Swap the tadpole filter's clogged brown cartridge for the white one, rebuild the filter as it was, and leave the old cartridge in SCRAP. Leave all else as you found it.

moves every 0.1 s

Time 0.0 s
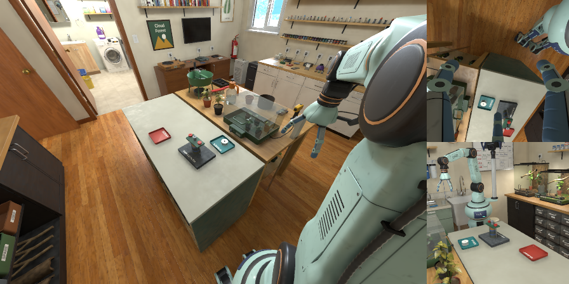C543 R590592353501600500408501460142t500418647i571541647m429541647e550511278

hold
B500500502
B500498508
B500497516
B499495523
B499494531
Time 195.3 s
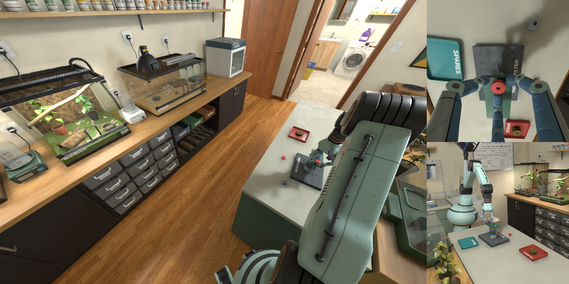C543 R640648370501600500446500584035t500475647i522512646m478513647e588543314

R500500500500444500500
R500500500500444500500
R500500500500445500500
R500500499501445500500
R500500500501444500500
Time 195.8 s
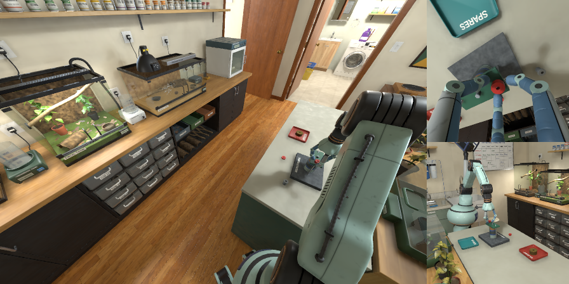C543 R640648370500600501400500495035t500475647i522512646m478513647e588542314

R500500500500448500500t500505500i496498501m504497500
R500501500500466500500
R500500500500485500500t500505500i496498500m504497500
R500500500500496500500t500505500i495497500m505497500
Rt500505500i495497500m502499500
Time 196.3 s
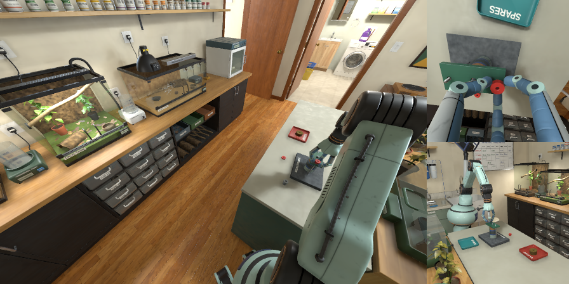C543 R640648370500600501417500444025t500480647i518510647m482510647e588542314

R500500500t500501500i495497500m500500499
Rt500502499i498499499m503498499
R500500500500504500500t500508496i491495495m511494495
R500500500500523500500t500513493i485492491m518490491
R500500500500544500500t500513494
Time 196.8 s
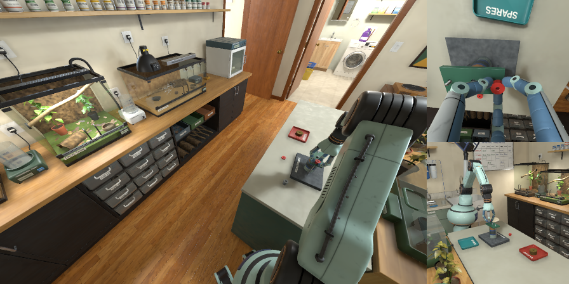C543 R640648370500600501409500458020t500482646i515508647m484510647e588542314

R500500500500553500500
R500500500500555500500t500513494i483491490m517488490
R500500500499556500500t500515493i481490489m519487489
R500500500499556500500t500516492i479489487m520486487
R500500500499555500500
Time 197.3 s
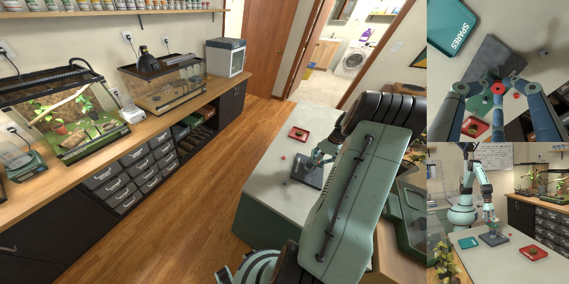C543 R640648370501600500417500556019t500483646i516508646m484510646e588542314

R501500500500555500500m519486488
R501500500500556500500i479490487
R501499500499556500500
R501500500499556500500
R501500500500556499500
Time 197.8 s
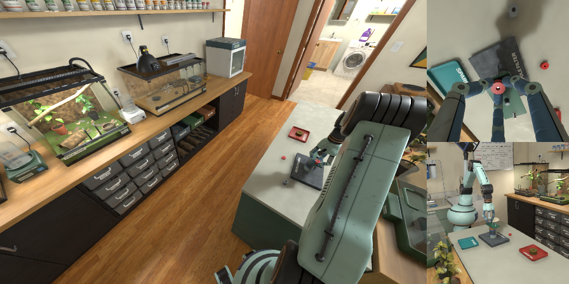C543 R640648370500600499506501600019t500483646i516508646m485510646e588543314

R501499500500556499500
R501500500500556500500
R501500499500555500500
R501499499500556500500
R501500499500555500500i478491487m518485488
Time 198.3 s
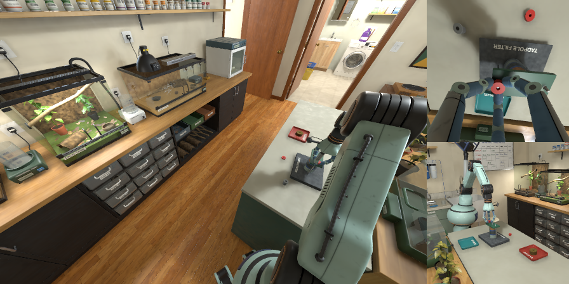C543 R640648370500600499590500545019t500483646i516508646m485510646e588543314

R501500499500556500500
R501500499499556500500
R501500499499556500500
R501500499500555500500
R501500498500556500500
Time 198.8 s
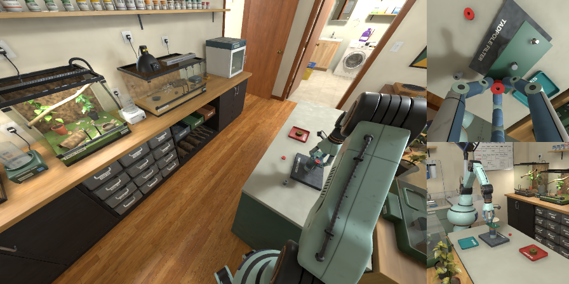C543 R640648370499600500583500445019t500483646i515508646m484508646e589543314

R500499498500556500500
R500500499500556500500
R500500499500556500500
R500500499499556500500i480490488m519487488
R500500499499555500500
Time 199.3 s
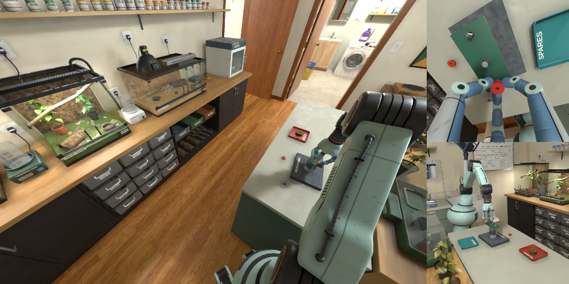C543 R640648370499600501493501400019t500482646i514508646m483508646e589543314

R500500499500552500500t500513494i485493492m515490492
R500500500500534500500t500504499i495497498m505496498
R500500500500511500500t500499500i501501500m499500500
R500500500500481500500t500497500i503502500m498501500
R500500500500457500500t500495500i504503500m496502500
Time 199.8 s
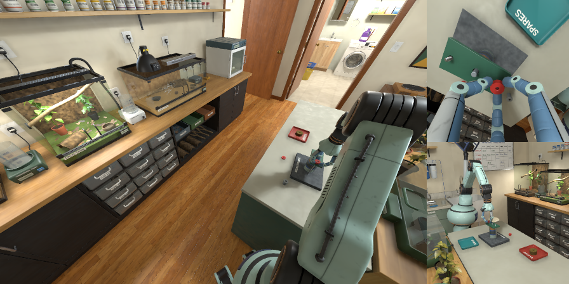C543 R640648370500600501457501410024t500480647i516510646m481509647e589543314

R500500500500447500500t500494500i506503500m496504500
R500500500500445500500i504502500
R500500500500445500500t500498500m499502500
R500500500501445500500
R500500500501444500500
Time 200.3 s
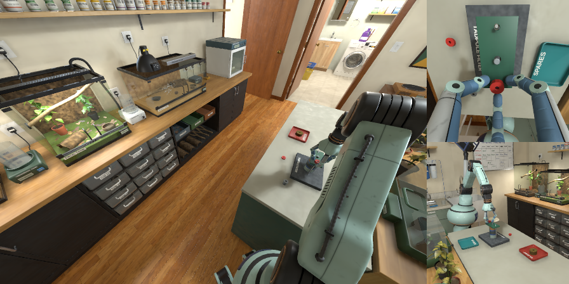C543 R640648370499600500554501416034t500475647i521512646m478513647e589543314

R500499500500444500500
R500499500500445500500
R500500500500445500500
R500500500500446500500
R500500500500445501500
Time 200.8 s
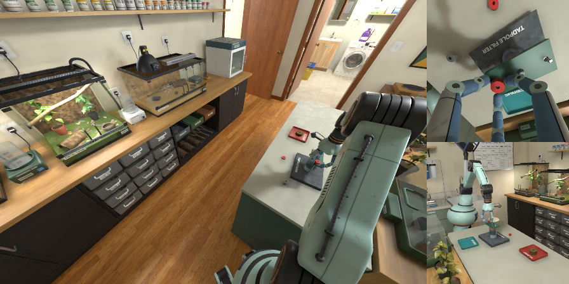C543 R640648370500600499600500505034t500475647i521512646m478513647e588543314

R500500500500444501500
R500500500501445500500
R500500500501445500500
R500500500500445500500
R500500500500444500500
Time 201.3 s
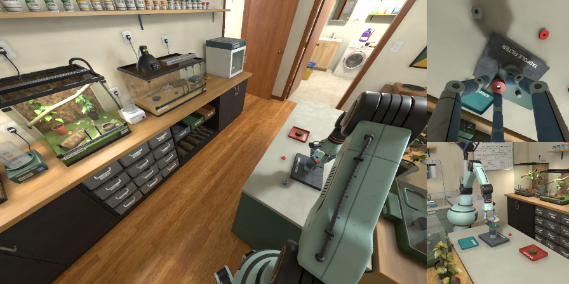C543 R640648370500600499545501589034t500475647i521512646m478513647e588543314

R500500500500445500500
R500500500500445500500
R500500500500445500500
R500500500501445500500
R500500500501444500500
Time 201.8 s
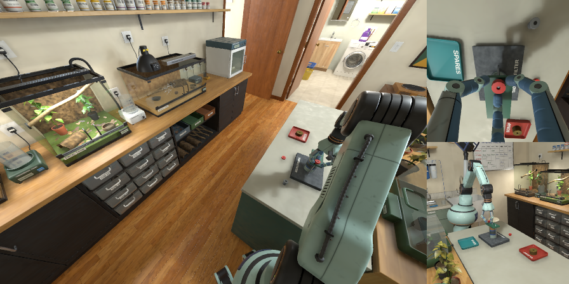C543 R640648370501600500446500584034t500475647i521512646m478513647e588543314

R500500500500445500500
R500500500500444500500
R500501500500445500500
R500500500500444500500
R500500500500444500500
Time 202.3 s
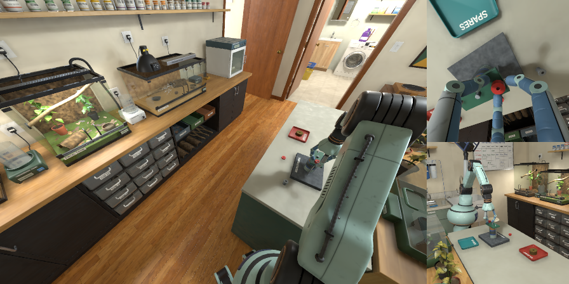C543 R640648370500600500400500495034t500475647i521512646m478513647e588543314

R500500500501448500500t500506500i497498501m505497500
R500500500501466500500
R500500500500486500500t500506500i496498501m505497500
R500500500500496500500t500506500i495497500m505497500
Rt500506499i494497499m501500499
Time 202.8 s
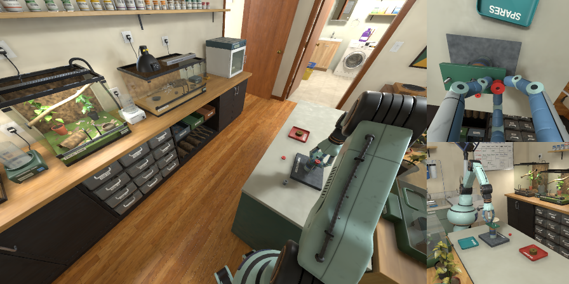C543 R640648370500600501416501445024t500481647i517510647m482510648e588543314

Rt500500499i494497499
Rt500506497i492495496m510494495
R499500500500504500500t500511495i487492492m517490492
R499500500500522500500t500513494i486491491m518490491
R500500500500541500500m516491492
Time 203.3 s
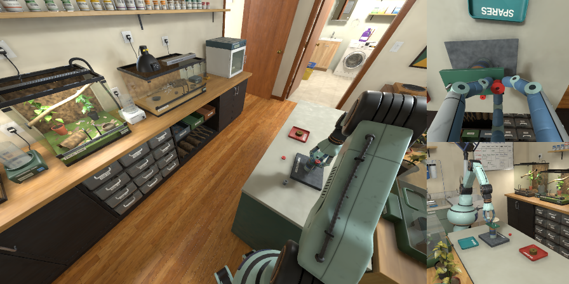C543 R640648370500600501406501465020t500482647i516508647m484510646e588542314

R500500500499549500500i485493492
R500500500499551500500t500513494i484493491m515489491
R500500500500552500500t500515493i482492490m517488490
R500500500500552500500t500516492i480491488m519486488
R500500500499551500500t500517492i479490488
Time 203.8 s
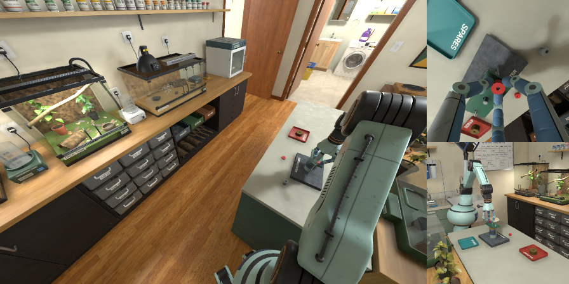C543 R640648370501600500418501557020t500483646i516508646m484510646e588542314

R500500500499552500500
R501500500500552500500
R501499500500552500500
R501500500500552500500
R501500500500552500500
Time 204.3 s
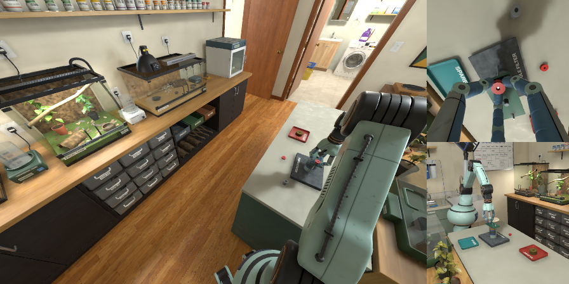C543 R640648370501600500502500600019t500483646i516508647m485510646e588543314

R501500500500552500500
R501500500499551500500i478490487m519485488
R501500500499552500500
R501500500500552500500
R501500499500551500500
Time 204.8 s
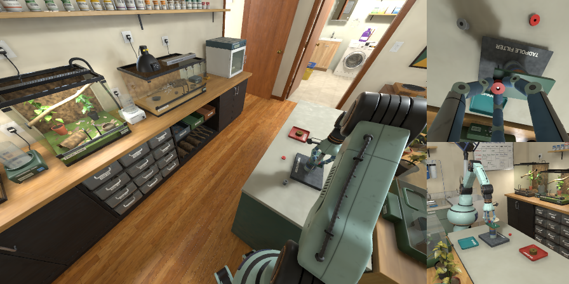C543 R640648370500600499584501555019t500483647i516508646m484509646e588543314

R501500499500552500500
R501500499499552500500
R501500499499552500500
R501500499500551500500
R501500499500548499500i478491487m518485488
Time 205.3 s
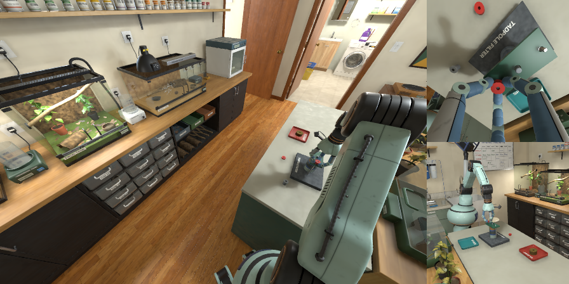C543 R640648370499600500592501462019t500483647i516508646m484509646e589543314

R501500499500530500500
R501500499500510500500
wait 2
Rt500513494i484493492m514490492
Rt500505498i494498498m505496498
Rt500499500i501501500m499500500
Rt500497500i503502500m497501500
R500500499t500496500i504503500m496502500
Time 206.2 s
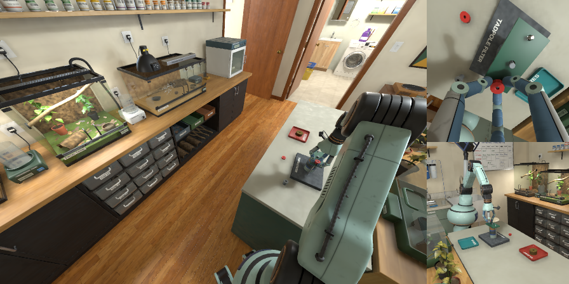C543 R640648370499600500584501446024t500480647i517509647m482509647e589543314

Rt500493499i506504499m494504499
Ri504503500m496503500
Rt500497499m498502500
R500499500
R500493500t500501500
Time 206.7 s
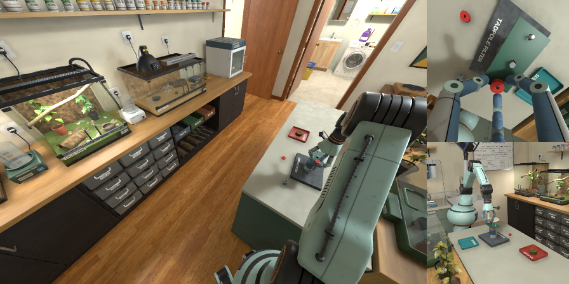C543 R640648370499600500585501447035t500474646i522513646m478512646e589543314

R500485501
R498481503500497500500
R495483507500493500500
R489492518500484500500
R483502528500475500500
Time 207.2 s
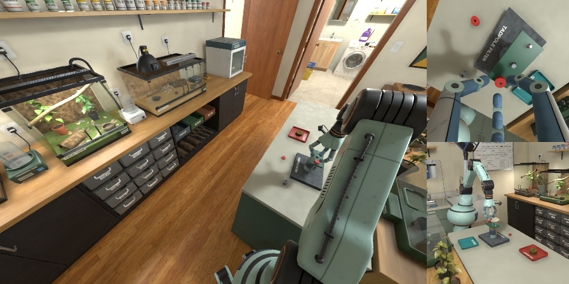C543 R638641374499600500591501458035t500474646i522513646m478512646e586542314

R479513534500466500500
R478520536500459500500
R478525535500456500500
R479529534500456500500
R481533532501455501500
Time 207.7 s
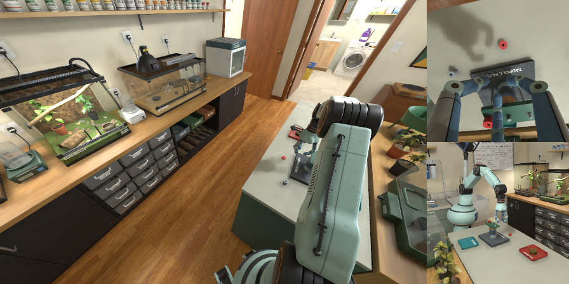C543 R626652393500600498595500531035t500474646i522513646m478512646e584554326

R483536528501456501500
R486538523501460500500m500501500
R489538518501466500500
R493530511501476500500
R497521504501485500500
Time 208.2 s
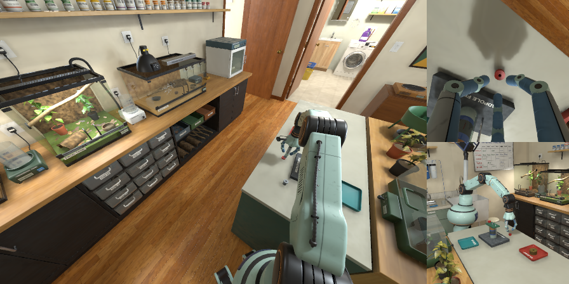C543 R619671404500600499554501584035t500474646i522513646m478513646e583571335

R500510501501493500500
hold
R500500500
hold
R500501500
R500507500
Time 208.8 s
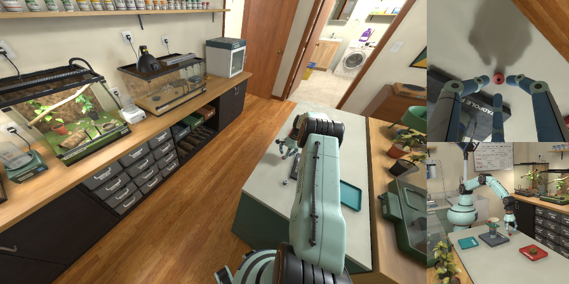C543 R619674405500600499549500587035t500474646i522513646m478513646e583573336

R499514501t500504500i496498500m504498500
R499516501500502500500
R499514500500503500500t500504500i496497500m504498500
R500508500500501500500t500504500i496497500m504497500
R500502500500498500500t500504500i496497500m504497500
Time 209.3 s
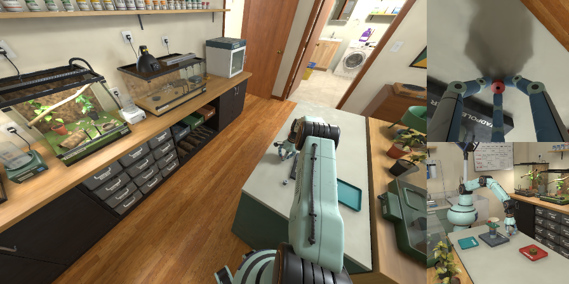C543 R619681405500600499551501586026t500479646i517510647m482511647e583577337

Rt500504500i496498500m504497500
R500500500500499500500t500502499i496498498m504498498
Rt500508496i489494494m511494494
Rt500514493i482490489m518490489
R500499500t500515492i480489488m519489488
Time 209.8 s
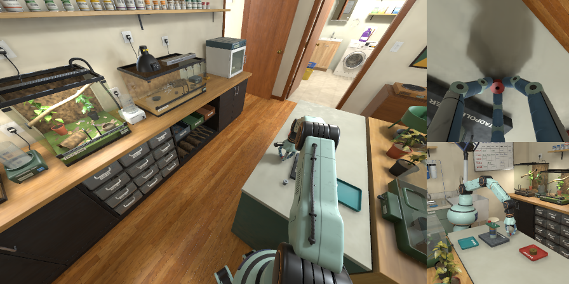C543 R619681405500600499549501587020t500481646i515508646m484509646e583577337

R500489500
R501477500500499500500t500514493i481490489m518489489
R503466498500494500500
R506461496500487500500
R513458495500474500500
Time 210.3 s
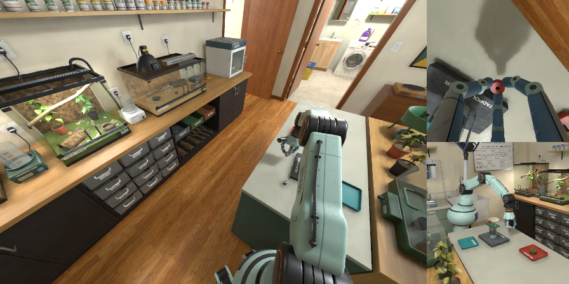C543 R620667404500600500540500592020t500482645i515508646m485509646e583569334

R519461492500463500500
R525464489500455500500
R529469488500451500500
R533474486500449500500
R535477485500450500500
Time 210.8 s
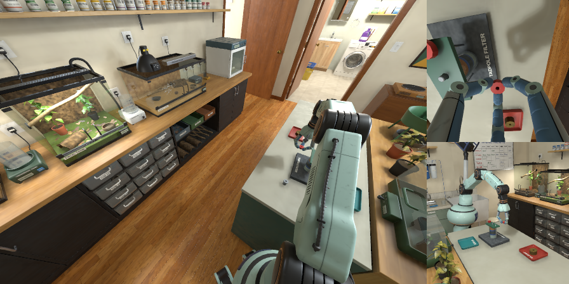C543 R634649398501600500459500591020t500482645i515508646m485509646e588561328

R538480484500452500500
R537484484500457500500
R531488487500469500500
R523493491500481499500
R512497495500491499500
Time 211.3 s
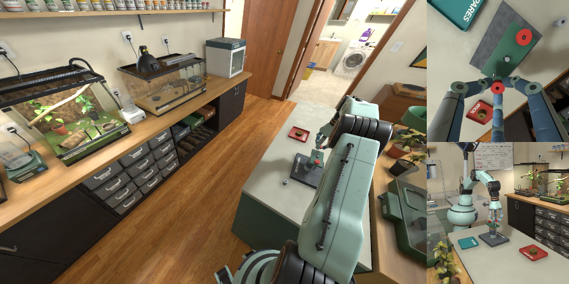C543 R652641390501600501411500546020t500482645i515508646m485509646e597563323

hold
R500500500
hold
R500501500500499500500
R500505499500497500500
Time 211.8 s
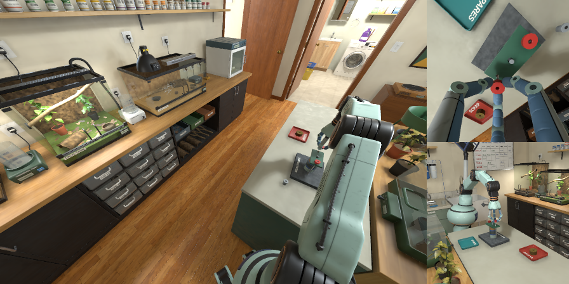C543 R653641390501600501410501543020t500482645i515508646m485509646e597563323

R501509499500495500500
R501509499500491500500
R500509500500487500500
R500508500500486500500
R500508500500486500500
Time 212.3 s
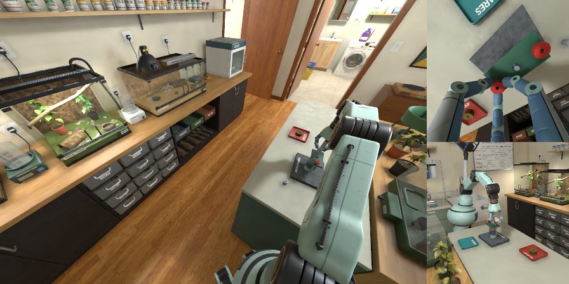C543 R653646390501600501403501523020t500482645i515508646m485509646e598564324

R500507500500489500500
R500507500500493500500m517488490
R500504500
R500501500500499500500
hold
hold
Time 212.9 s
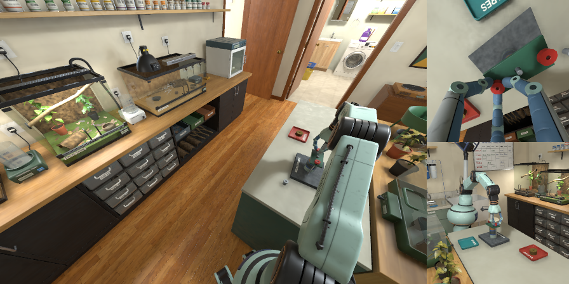C543 R653648390501600501401501514020t500482645i515509646m484509646e598565324

R500501500500522500500
R500502500500544500500
R500502500500552500500
R500501500499552500500
R500502501499552500500
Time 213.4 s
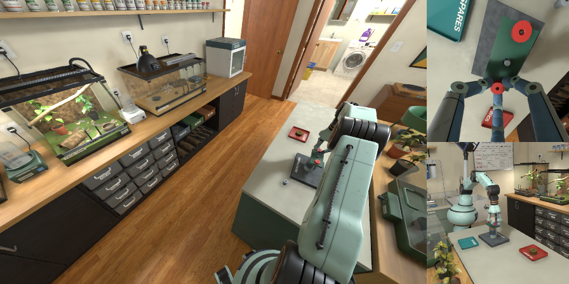C543 R653648390501600500434501575020t500482645i515508646m484509646e598566324

R500502501500552500500
R500501500500553500500
R500502501499553500500
R500502501499553500500
R500502501500552500500
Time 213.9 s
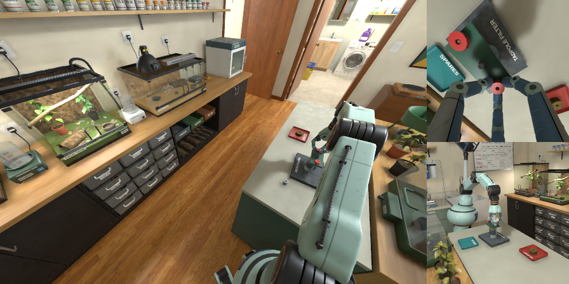C543 R653648390501600499524501597019t500482645i515508646m484509646e598567325

R501502501500553500500
R501502501500552500500
R501502501500553500500
R501502501500553500500
R501502501500553500500
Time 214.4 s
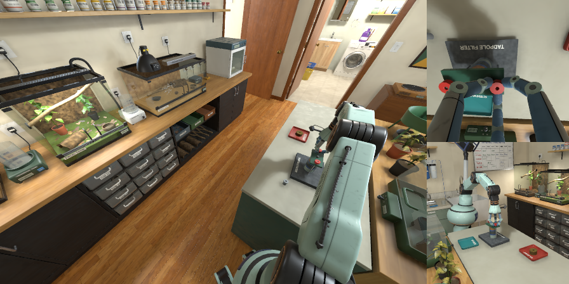C543 R653648390500600499594500534019t500481646i515508645m484508646e599568325

R501502500500552500500
R501502500500552500500
R501502501499553500500
R501502501499553500500
R501502500500553500500
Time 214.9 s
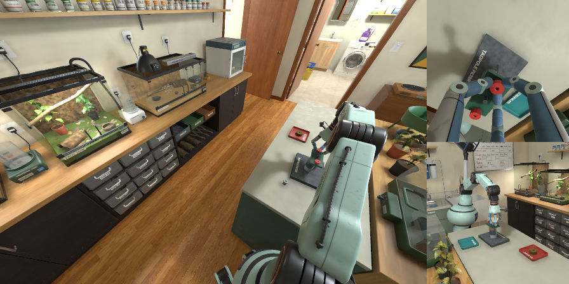C543 R653648390499600499581500441019t500482645i514508645m484508646e599568325

R501502500500553500500
R501502500500553500500
R501502500500552500500
R501502500500553500500
R501502500499553500500
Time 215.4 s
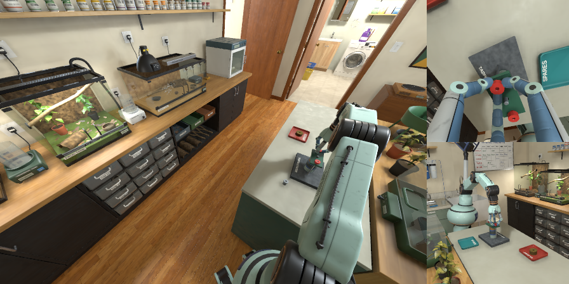C543 R653648390499600501497501400019t500482645i514508645m484509646e599567324

R501502500499549500500t500511495i486493492m514491492
R501502500500534500500t500504499i495497498m505497498
R501502500500512500500t500499500i501500500m499500500
R501501501500482500500t500496500i503501500m498501500
R500501501500457499500t500496500i503502500m497501500
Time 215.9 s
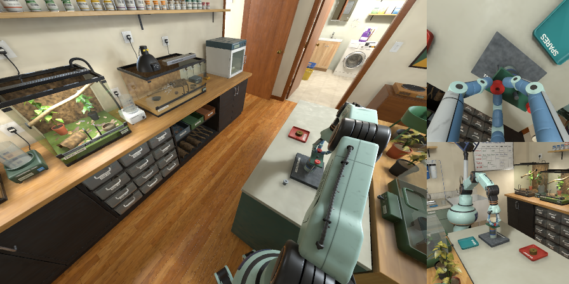C543 R653648390499600501462501407024t500480646i516510646m481510646e599567324

R500501500500447499500
R500499500500445500500t500499500
R500499500500445501500t500499500i503501500m499501500
R500499500500444500500t500498500i503501500m499502500
R500499500501445500500t500498501i503501501
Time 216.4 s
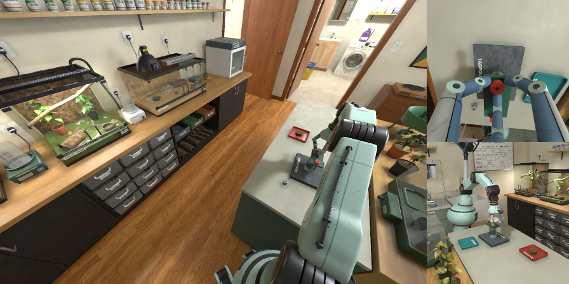C543 R653648390499600500560500420030t500477646i519511646m479511646e599567324

R499499500501445500500i502501501
R500500500500445500500
R500500501500444500500
R500500500500445501500
R500500500500445500500
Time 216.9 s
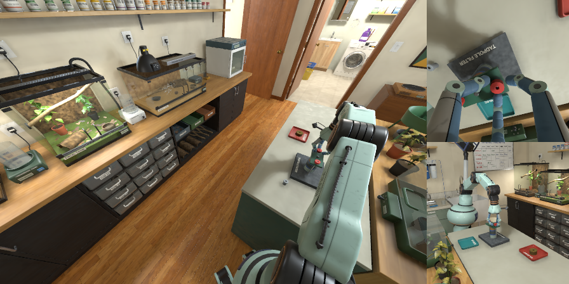C543 R653647390499600499599501511033t500475647i521512647m479512646e599568324

R500500500501445500500
R499500500500445500500
R500500500500445500500
R500500500500444500500
R500500500500444500500
